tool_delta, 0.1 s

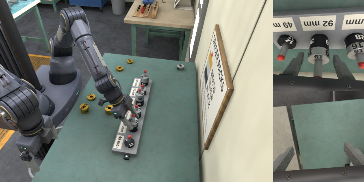R -295 604 368, 0 100 0, 19 0 98, 110. L -11 738 608, 51 84 -18, 33 0 94, 64. Base. Camera 1666, 0 67 74, 100 -1 0

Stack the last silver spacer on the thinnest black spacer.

R500500500 L494500492
